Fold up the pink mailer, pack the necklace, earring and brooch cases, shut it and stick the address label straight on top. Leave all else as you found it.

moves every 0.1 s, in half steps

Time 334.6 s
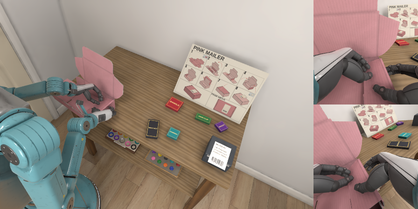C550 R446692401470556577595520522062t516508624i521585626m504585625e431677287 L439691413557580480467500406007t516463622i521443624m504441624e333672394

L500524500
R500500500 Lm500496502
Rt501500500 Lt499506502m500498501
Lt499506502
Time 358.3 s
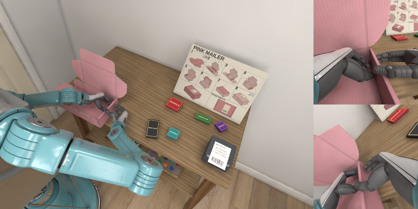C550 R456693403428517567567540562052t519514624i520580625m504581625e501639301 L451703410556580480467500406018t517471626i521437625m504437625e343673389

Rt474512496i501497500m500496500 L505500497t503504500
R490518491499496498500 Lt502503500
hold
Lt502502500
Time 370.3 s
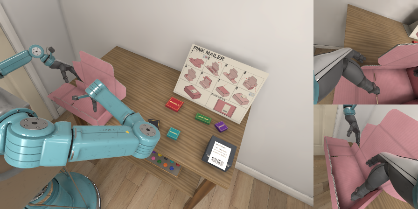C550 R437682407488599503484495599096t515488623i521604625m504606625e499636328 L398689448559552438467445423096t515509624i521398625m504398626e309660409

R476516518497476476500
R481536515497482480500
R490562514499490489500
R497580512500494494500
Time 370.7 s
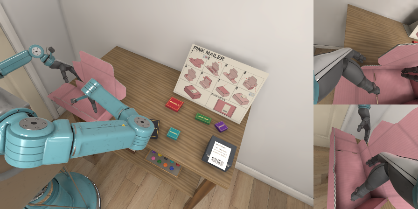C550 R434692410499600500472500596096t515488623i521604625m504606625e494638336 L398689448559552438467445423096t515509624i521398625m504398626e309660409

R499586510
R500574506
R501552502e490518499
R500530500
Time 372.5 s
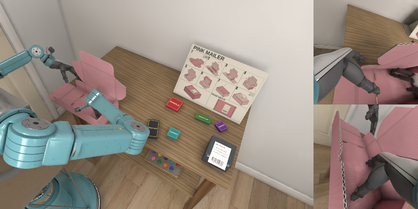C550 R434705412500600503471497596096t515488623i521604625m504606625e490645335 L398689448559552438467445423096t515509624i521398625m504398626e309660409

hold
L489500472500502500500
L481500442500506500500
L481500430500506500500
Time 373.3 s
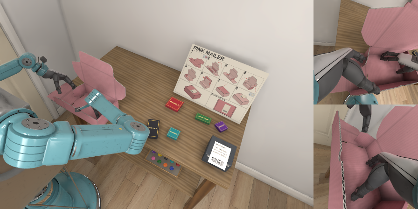C550 R434705412500600503471497596096t515488623i521604625m504608625e490645335 L397689426557552436465445424096t515509624i521396625m504397625e299663400

L550498452
L562498466
R501512498494500500500m500499500 L558498481
L506496502
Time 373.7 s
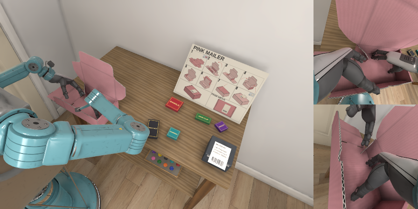C550 R434705412500600503472498596096t515487623i521604625m504608625e490645335 L408688419556551435464445425096t515509624i521397625m504397625e307667399

L447492518i500501500
L416488532
Rm500498501 L420490537
L439496532504502493500i500499500
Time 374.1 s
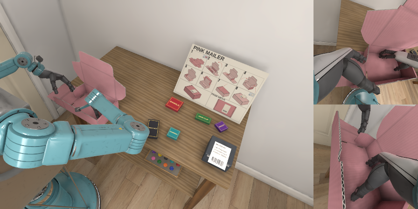C550 R434705412500600502471498596096t515487623i521604625m504608625e490645335 L392686425557551436464445424096t515509624i521398625m504397625e296662399

L458504523508504486500
Rm500497501 L476512512514506479500
Rt501501500 L489518503518506474500
Rt501502500 L494522498519506470500
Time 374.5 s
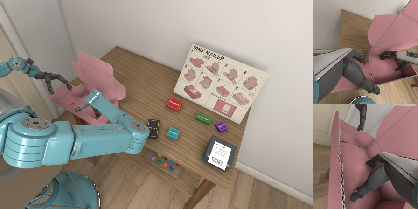C550 R434705412500600502471498596096t515487623i521604625m504608625e490645335 L387688427562549439453461421096t515509624i521397625m504397625e289661393

L497522497520506468500
Rm501496501 L497524497520506468500
L496524499520506468500
Rt500503501 L496524499519506470500
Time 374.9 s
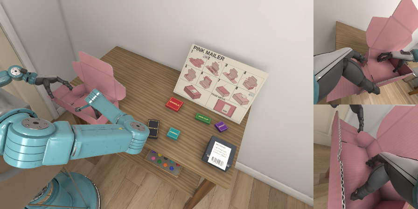C550 R434705412500600502471498596096t516488623i521604625m504608625e490645335 L387693427570541442443485419096t515509624i521397625m504397625e289665384

R501510496 L497524497519506470500
Rt500504501m500495502 L496522499519506470500
Rt500504501 L501522502519506472500
Rt500505501 L519516520514504479500
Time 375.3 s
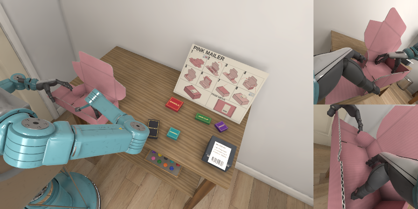C550 R434705412500600502471498596096t516490623i521604625m504608625e490644335 L387697427576534444439508421096t515509624i521397625m504397625e295671377

Rm500494502 L539508532507502490500
Rt500503500 L556502514503502497500
L567502486
L565502471
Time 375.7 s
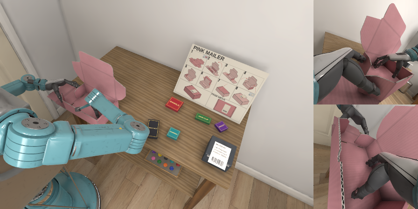C550 R434705412500600502471498596096t516491623i521604625m504607625e490644335 L398698428576532444438511422096t514511623i521398625m504397625e305674380

Rm501494501 L562500466t501499501i500498500m500498500
L556500464
Rm501496501 L552500465i501498499
L544500469
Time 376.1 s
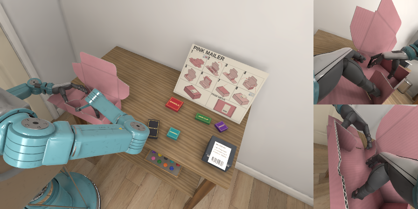C550 R435705412500600503472498596096t515492623i521604625m503602625e490644335 L409698422576533444438511422096t514514622i521398625m504397626e309676378

Rm502500501 L541500474t503496501m500497500
L525500485i500497499m500497499
Rm502501501 Lt503496501m500497499
Rm502502501 Lm500497499
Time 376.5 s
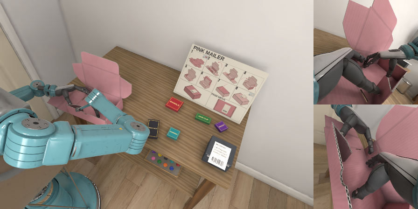C550 R435705412500600503472498596096t515492623i521604625m503603626e490644335 L413698419577533445438512422096t515509624i521398626m504396625e312677377

Rt501500500m502503501 Lt502500500
Lt502500499
Rm503504500
Rt501500500m503505500 Lt502500499
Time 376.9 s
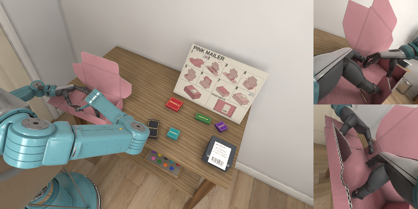C550 R435705412500600503472498596096t515492623i521604625m504604626e491644335 L413698419577533445439512422096t516508623i521398625m504395625e312677376

Lt502499500
Rm502504500
Rm502504500 L496500505t501495502i500501500m500501499
Rt502500500 L468502524
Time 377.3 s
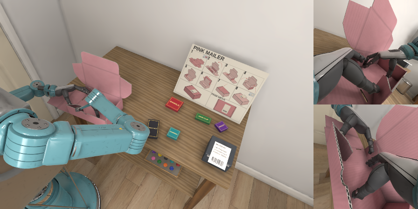C550 R435705412500600502472498596096t515493623i521604625m505606625e490644335 L412697419576532444438512422092t517505624i521400626m504397625e312677377

L435500544t500496502i500501500m500503500
Rm501503500 L416498546t499500501m500502500
L412494537t498500500i500496499m500504500
L410496515498498499500t498501499i500498498m500504500
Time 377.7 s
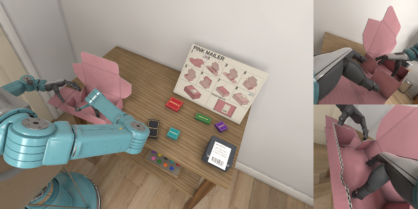C550 R435705412500600502472498596096t515492623i521604625m505607625e490644335 L395697428577533445439511422088t516503625i521402627m504400625e304674379

Rm500502500 L409498496495498496500t499498499m500505500
L411506470490496493500i500501499
L412510451486494490500t500496500i500504500m500505501
Rm500501501 L415516442484494489500t500499500i500502500m500501500
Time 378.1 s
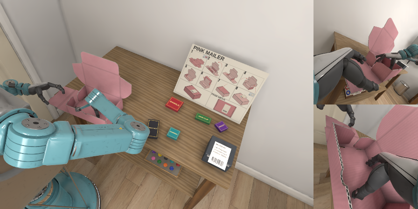C550 R435705412500600502472498596096t515492623i521604625m505607625e490644335 L376698420580524446443509419082t515501624i521404625m504405625e293671368

L419520441484494489500t500491501i500506501m500503500
Rm499501501 L431534442484494491500t500498500i500501500
L445542446486494492500t500497500i500504500m500504500e491490452
Rt502500500 L470530466492496493500e497494474
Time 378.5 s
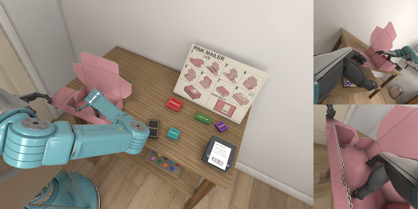C550 R434705412500600502471498596096t516492623i521604625m504607625e490644335 L362704409584514448447504415074t515497625i521408626m504408625e288669355

L489512488t500498500i500501500m500502500
Rm500500501 Lt500484500i500508501m500506500
L501502502t501474498i500515500m500509499
Lt501479498i500514500
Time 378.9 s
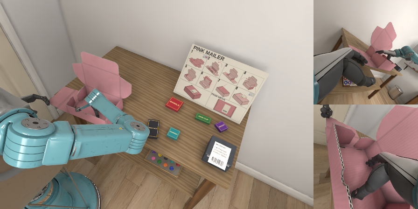C550 R434705412500600502471498596096t516492623i521604625m504607626e490644335 L362704408584513448447504415048t516480624i521419626m504415625e288668354

Lt500512499i500495499m500496500
Lm499492501
Rm500499500 Lt499520501m499491501
Lm499494500
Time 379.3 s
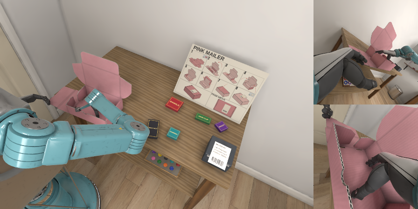C550 R434705412500600502471498596096t516492623i521604625m504607625e490644335 L362704408584513448447504415070t515495624i521411625m504409625e288668354

hold
Rt501501500
Rt500501500
Lm500499500
Lm499500500
hold
Lm499501500
hold
Rm500498501
Lm500501501
hold
Lm500501500
Rt500501500 Lm499502500
hold
Rm500497501
Rt499501501
hold
Rm501497502 Lm500501499
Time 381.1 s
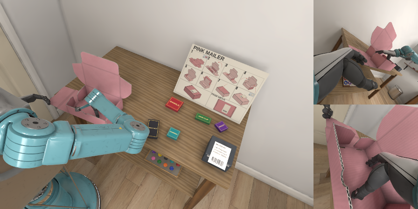C550 R434705412500600502471498596096t516491623i521604625m504607625e490644335 L362704408584513448447504415072t515497625i521410625m504409626e288668354

hold
hold
Lm499501500
hold
Rt499501500
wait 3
Rm500497501
Rt499501500
hold
Rm501497500
hold
hold
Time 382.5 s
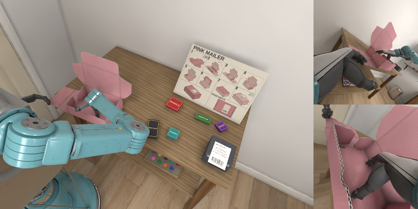C550 R434705412500600502472498596096t516491623i521604625m504607625e490644335 L362704408584513448447504415072t515497625i521410625m504410625e288668354

Lm500501501
hold
hold
hold
Rm501497502 Lm499501500
hold
hold
Lm499501499
Rm500497501
hold
hold
hold
Lm499500500
hold
hold
hold
hold
hold
hold
hold
Rm501497501 Lm500500501
hold
Rt500501500
hold
hold
Lm499500499
hold
Rm501496501
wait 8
Lm500500501
hold
hold
hold
Rm500496501
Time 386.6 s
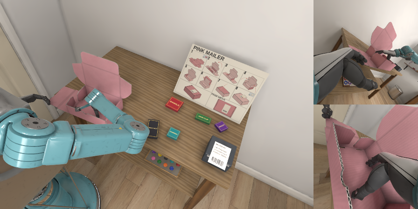C550 R434705412500600502471498596096t515492622i521604625m504606626e490644335 L362704408584513448447504415072t515497625i521410625m504410625e288668354

Rt499501500m500496502
Lm499500499
hold
hold
hold
Rt500501500
hold
hold
hold
Rm500496501
hold
Lm499501501
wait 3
Rm501496500
hold
Rt501501500
Lm500500499
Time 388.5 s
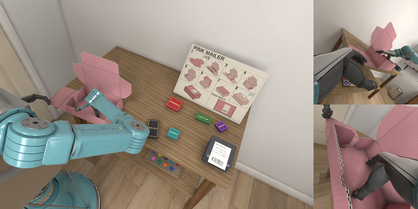C550 R434705412500600502471498596096t516492622i521604625m504607624e490644335 L362704408584513448447504415072t515497625i521410625m504410625e288668354

hold
Rm501496502
hold
Lm499500500
Rm500496502
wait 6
Lm499500501
hold
hold
hold
Rm500496501
hold
hold
Lm500500499
hold
hold
hold
hold
R501502496 L510502472498488499500
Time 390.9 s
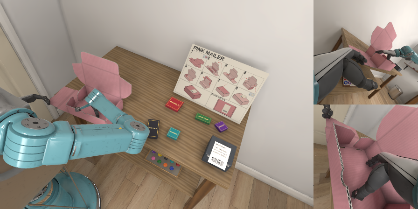C550 R434705412500600502471498596096t516492622i521604625m504606625e490644335 L362704408584513448447504415072t515497625i521410625m504410625e288668354

R504492493 L520506445498478499500t500498500i500501500m500501500
R524492482496490499500t499497501 L526522445500480500500t500496500i500503500m500502500
R542498477498482499500t499496501 L531538465500488500500t500491500i500507500m499504500
R537510482498484499500t499496501m500498500 L537548488498494501500t501484500i500511500m499507500
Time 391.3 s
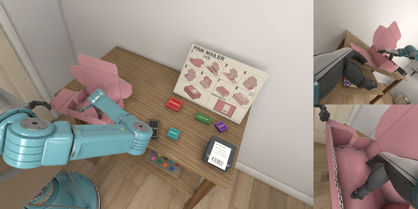C550 R438703410500600502465498594096t516490623i521604625m505607625e494641332 L367708400591512460459505409067t515493625i521413625m507409625e293668341

R522522490t500498500m499496500 L548548501t500501500i500499500m498503501
R510532493 L558538517m495501501
R508540494m499495502 L561528528494502505500m492499502
R504540495 L546516522505498506500m490500502e508512521
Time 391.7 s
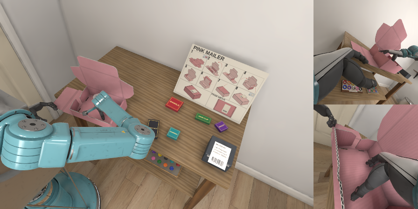C550 R441703409500600506462494592096t515488623i521604625m502606623e495640330 L376710403592512463461511408063t515493625i524417626m514412624e301672344

R501534496485500500500m502497504 L530508511515492506500i498495500m488501502e490500505
L519500506521490506500m487500502e485494500
Rm503497503 L518494509524492505500i498495500m487498502e491496504
Rm504497502 L515492513527500502500m489498501e498502514
